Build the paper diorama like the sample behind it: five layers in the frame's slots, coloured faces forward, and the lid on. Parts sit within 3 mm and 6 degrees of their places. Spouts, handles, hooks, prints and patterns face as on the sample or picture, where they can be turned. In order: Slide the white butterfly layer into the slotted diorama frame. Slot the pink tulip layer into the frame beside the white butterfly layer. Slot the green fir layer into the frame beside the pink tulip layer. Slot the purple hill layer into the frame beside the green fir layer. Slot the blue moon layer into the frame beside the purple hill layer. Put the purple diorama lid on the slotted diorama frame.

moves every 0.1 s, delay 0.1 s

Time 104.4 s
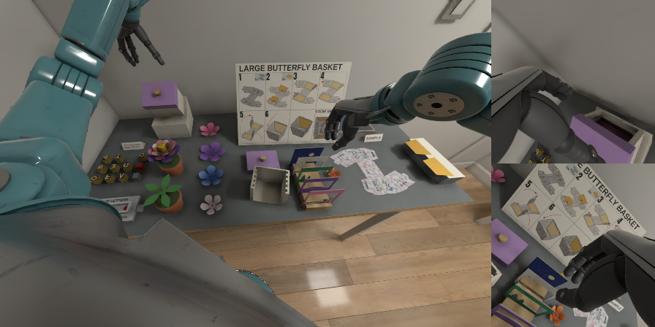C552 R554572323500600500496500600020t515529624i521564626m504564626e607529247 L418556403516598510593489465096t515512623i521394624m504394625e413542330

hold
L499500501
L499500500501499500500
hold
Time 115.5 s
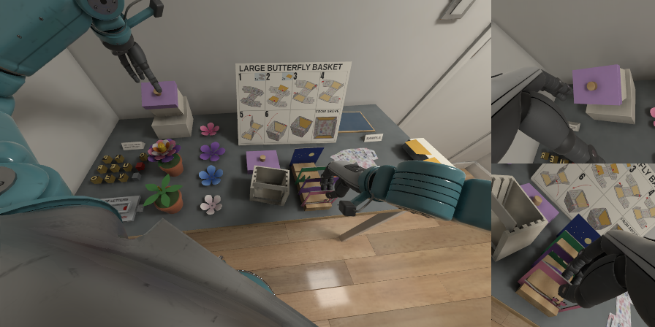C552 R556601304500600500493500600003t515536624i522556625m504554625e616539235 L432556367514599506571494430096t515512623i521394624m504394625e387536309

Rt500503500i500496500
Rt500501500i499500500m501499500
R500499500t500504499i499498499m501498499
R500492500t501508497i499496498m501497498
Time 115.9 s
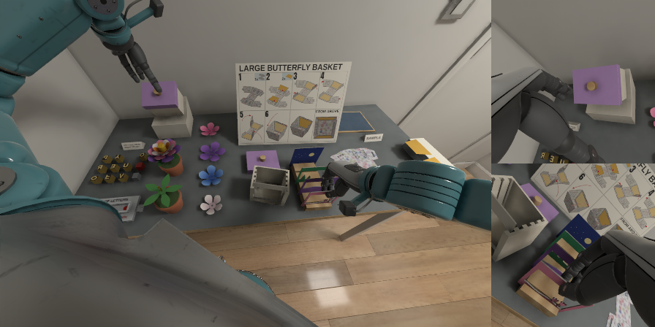C552 R556601304500600500494500600000t515537624i521553625m504552626e616539235 L432557367514599506571494430096t515512623i521394624m504394625e387536309

R500483501m500497498
R500472500t501508497i500495498m500496498
R500464500
R500455500t500507498
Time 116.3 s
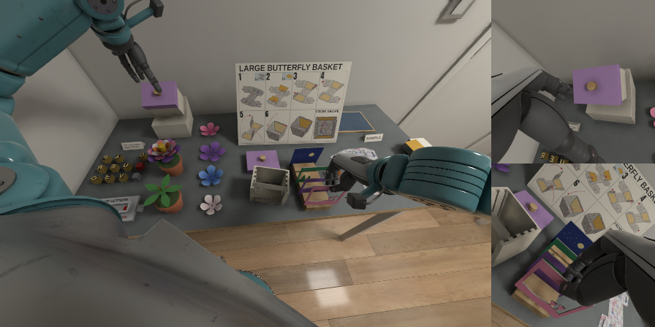C552 R556592304500600500494500600000t516539624i521552625m504552625e616535235 L432557367514599506571494430096t515512623i521394624m504394625e387536309

R496451501500501500500
R478464505501504500500
R459482509501508499500e472481537
R448494512501510499500e461485547
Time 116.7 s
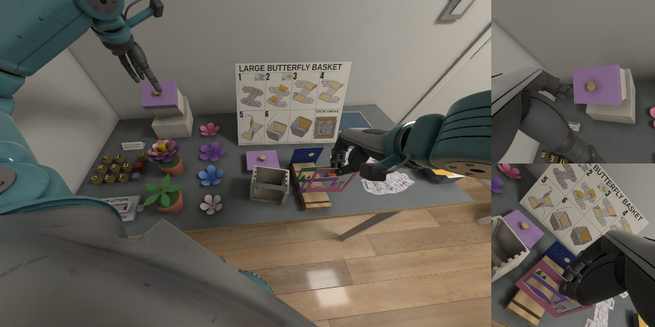C552 R550575305500600501498499600000t516539624i521552625m504551625e613525237 L432556367513599506571494430096t515512623i521394624m504394625e387536309

R446498512502510500500e456491546
R447500512503510500500e453494542
R450500511503510500500
R461500509502508500500
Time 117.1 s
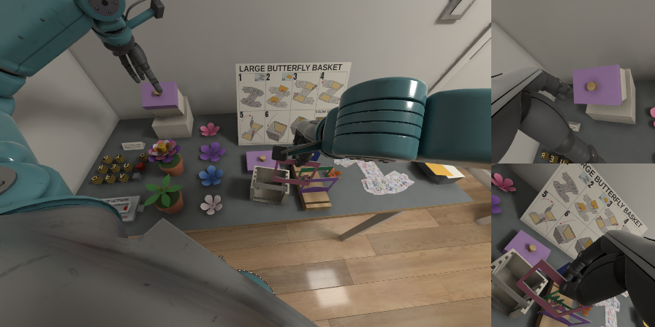C552 R528575311501600503513496599000t516539624i521552625m504551625e596520256 L432557367513599506571494430096t515512623i521394624m504394625e387536309

R474500506501505500500
R487500503
hold
R500500500501500501500
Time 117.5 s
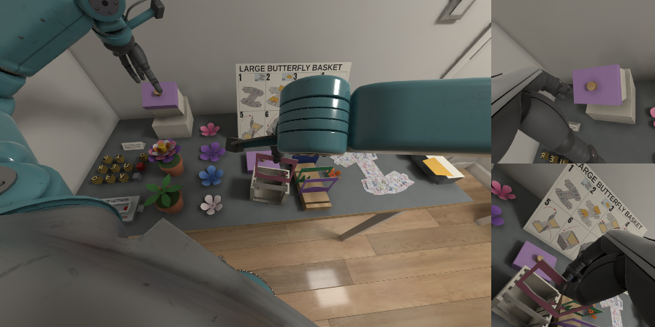C552 R518575313502600504519495598000t516539624i521552625m504551625e583519264 L432557367513599506571494430096t515512623i521394624m504394625e387536309

hold
hold
R500502500500498500500
R500504500500496500500
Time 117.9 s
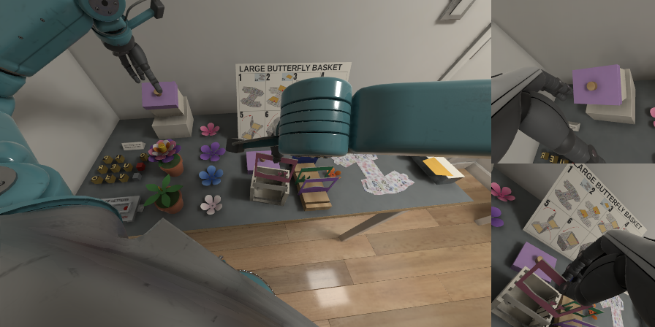C552 R518575313501600505519495598000t516539624i521552625m504551625e583519264 L432557367514599506571494430096t515512623i521394624m504394625e387536309

R500505500501495500500
R500505500501496500500
R500507500
R500510500500499500500
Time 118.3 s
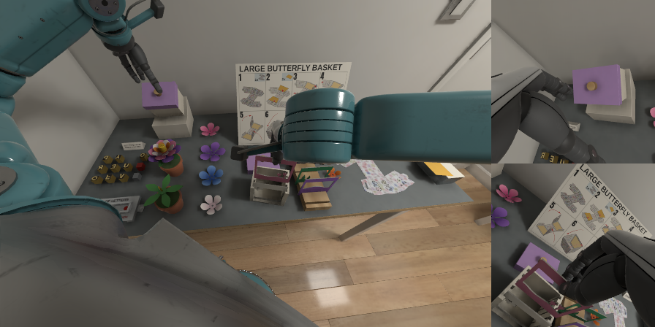C552 R518577313500600506513494599000t516539624i521552625m504551625e585521264 L432557367514599506571494430096t515512623i521394624m504394625e387536309

R500510500
R500508500
R500508500
R500507500
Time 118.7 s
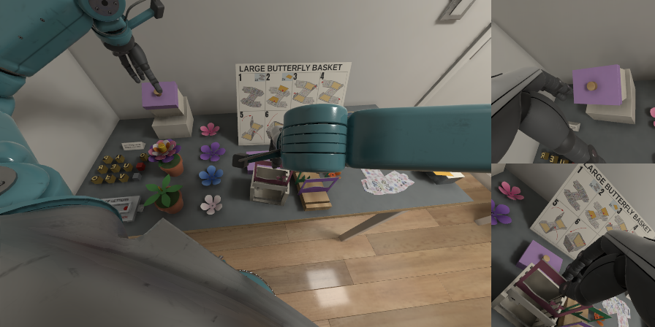C552 R518581313500600506512494599000t516539624i521552625m504551625e585523264 L432557367514599506571494430096t515512623i521394624m504394625e387536309

R500504500
hold
hold
R500507500
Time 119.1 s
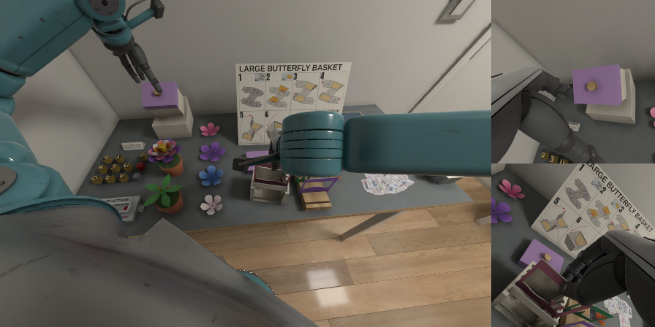C552 R518582313500600506512494599000t516539624i521552625m504551625e585524265 L432557367514599506571494430096t515512623i521394624m504394625e387536309

R500515500
R500524500
R500530500
R500531500
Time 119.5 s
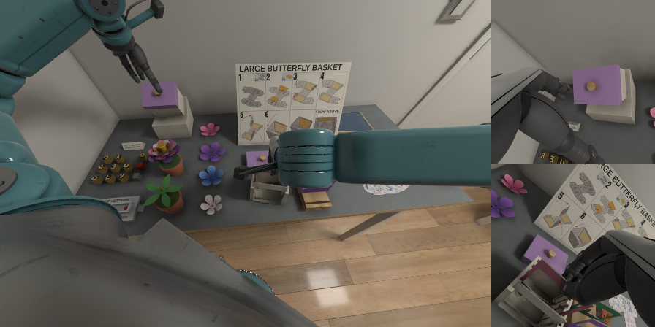C552 R518588313500600506513494599000t516539624i521552625m504551625e584527265 L432557367514599506571494430096t515512623i521394624m504394625e387536309

R500527500
R500520500
R500512500
R500505500
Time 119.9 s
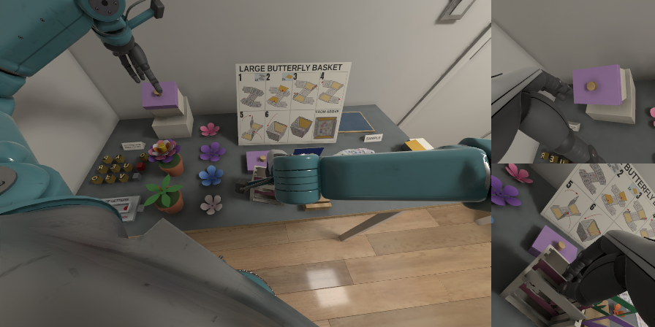C552 R518600313500600506513494599000t516539624i521552625m504551625e583534267 L432557367513599506571494430096t515512623i521394624m504394625e387536309

R500502500
hold
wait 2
R500500500t501504499i500498499m500498499
R500500501t500501500i500499500m500499500
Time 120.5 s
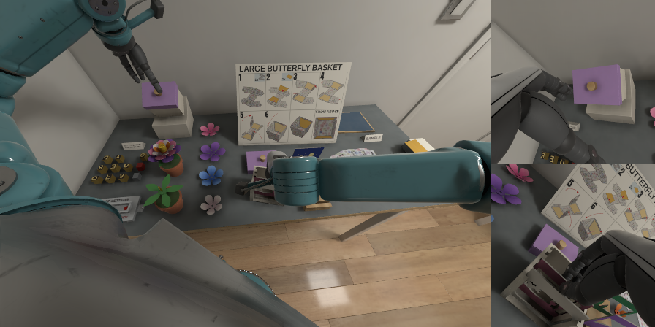C552 R518601313500600506512494599000t516539624i521552625m504551625e583535267 L432557367514599506571494430096t515512623i521394624m504394625e387536309

R501500502t500499500i500501500m500501500
R501499503t500498500i500502500m500502500
R501495503t500497500i500503500m500503500
R500490503t500497500i500503500m500503500
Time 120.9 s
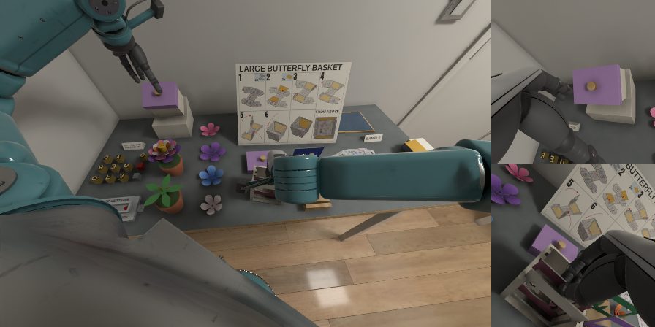C552 R518601314500600506512494599001t516537624i521553625m504552625e583535267 L432557367514599506571494430096t515512623i521394624m504394625e387536309

R500481502t500491500i500509500m500511500
R503475502t500491500
R516479504499498500500t499495500i500507500
R530487508499495500500t499500500
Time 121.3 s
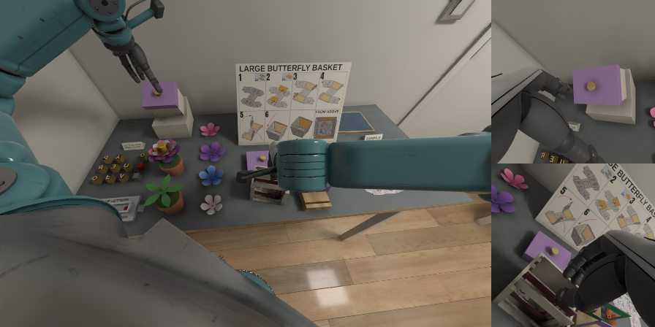C552 R520592315500600506512494599019t516528624i521562625m504563625e584530266 L432557367514599506571494430096t515512623i521394624m504394625e387536309

R540496510498494500500t500502500
R545501511498493500500
R546503512497493500500
R546503513497493500500
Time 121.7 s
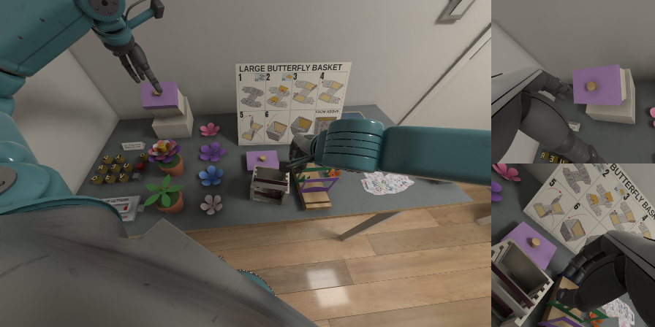C552 R537591319500600503503497600020t515529624i521564625m504564625e597528257 L432557367514599506571494430096t515512623i521394624m504394625e387536309

R543503512498494500500
R538504510499495500500
R524509506499496500500
R510513502
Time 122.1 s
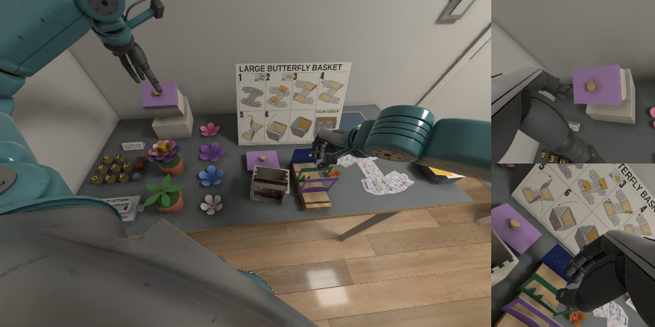C552 R552592323500600501495499600020t515529624i521564625m504564625e606529249 L432557367514599506571494430096t515512623i521394624m504394625e387536309

R502510500
hold
R499500500
hold
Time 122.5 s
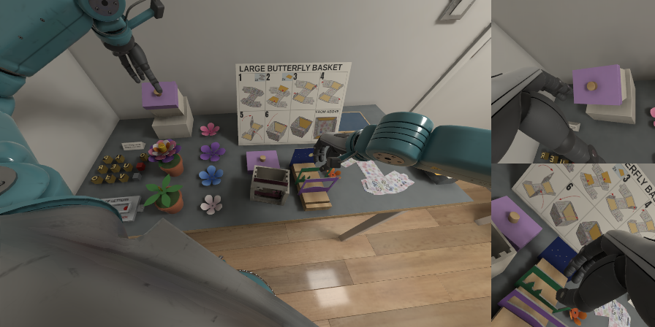C552 R555596324500600500493500600020t515529624i521564625m504564625e607531248 L432557367514599506571494430096t515512623i521394624m504394625e387536309

hold
R500505501t500505500i500497500m500495500
R500511501500500499500
R500513500i500497500m500495500
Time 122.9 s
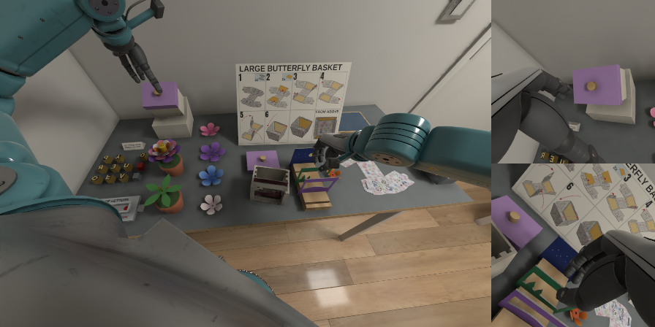C552 R555597324500600500494500600016t515532624i521563625m504562625e607532248 L432557367514599506571494430096t515512623i521394624m504394625e387536309

R500511500t500504500i500497501m500495500
R500507500t500504500i500497500m500495500
Rt500504500i500495500m500495500
Rt500504500i500495500m500495500
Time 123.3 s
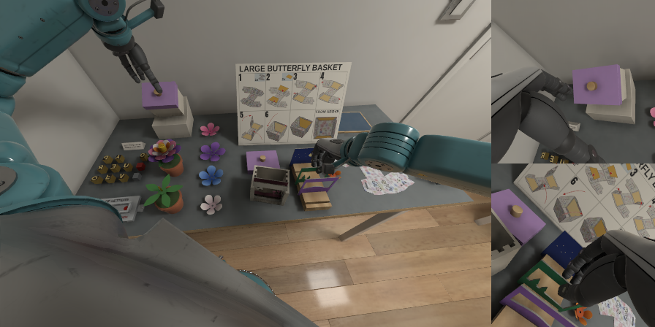C552 R555601324500600500493500600006t515537624i521559625m504556626e606534249 L432557367514599506571494430096t515512623i521394624m504394625e387536309

Rt500504500i500495500m500495500
R500500500t500501500i500495500m500499500
Rt500502499i500499499m500498499
Rt500506498i499498499m500497498
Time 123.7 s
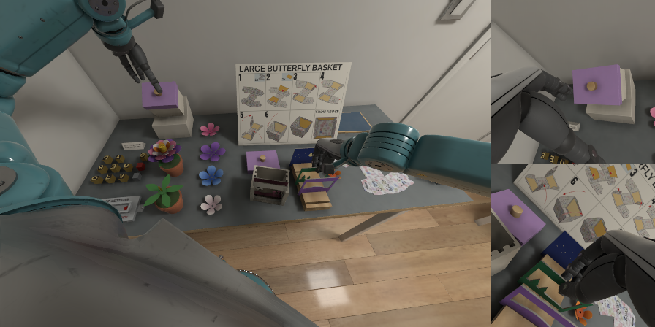C552 R555601324501600500493500600000t515538625i521553626m504553626e606534249 L432557367514599506571494430096t515512623i521394624m504394625e387536309

R500499500t501510497i499496498m500496498
R500492500
R500483500m500495498
R500474500
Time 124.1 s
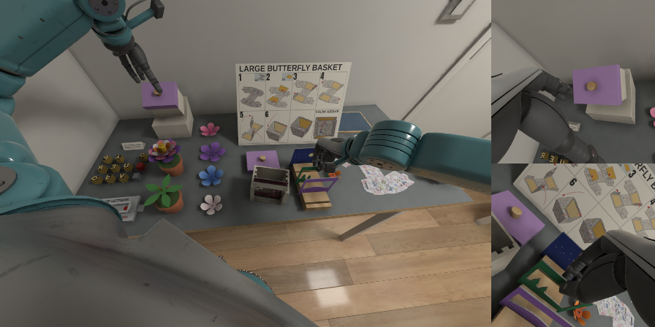C552 R555600324501600500493500600000t515540624i521553625m504553626e606533249 L432557367513599506571494430096t515512623i521394624m504394625e387536309

R500466500
R500457500i500495498
R496452499500501500500
R481463496500504500500
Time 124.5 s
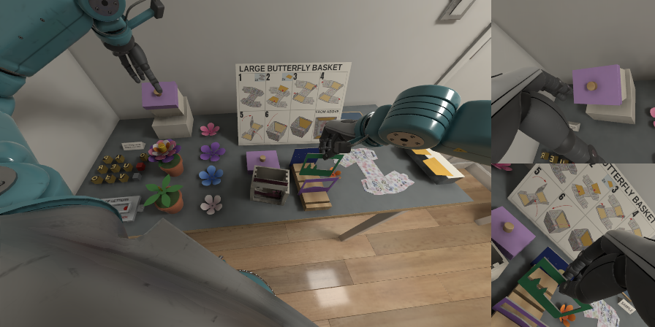C552 R555583324501600500494500600000t516540624i521553625m504551626e607526247 L432557367514599506571494430096t515512623i521394624m504394625e387536309

R464479493501507500500e481480514
R452491491502509500500
R448497490502510500500
R448499489502510500500
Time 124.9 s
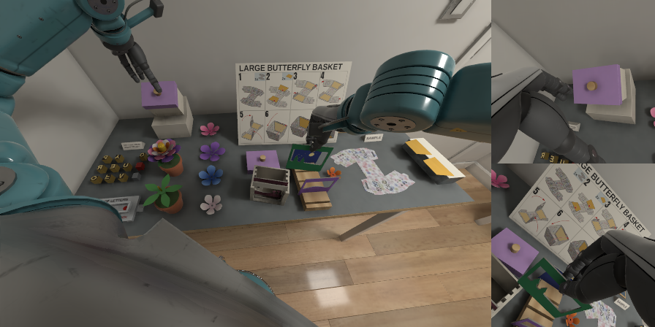C552 R542574321501600502502498600000t516540624i521553625m504551626e599517252 L432557367513599506571494430096t515512623i521394624m504394625e387536309

R452501490502510500500
R463501493502508500500t499509497m501497498
R475500495501505500500
R487500497
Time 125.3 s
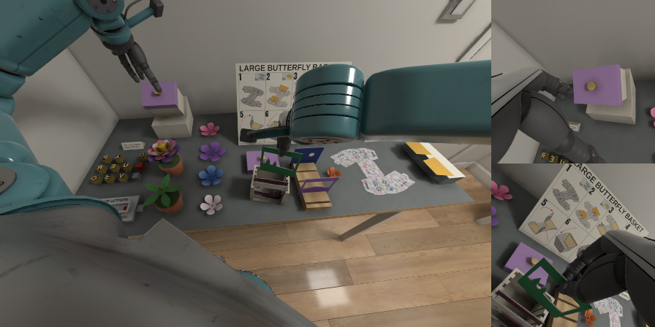C552 R521574317501600505517495598000t515540624i521553625m504552625e584514262 L432557367513599506571494430096t515512623i521394624m504394625e387536309

R496500499
hold
hold
hold
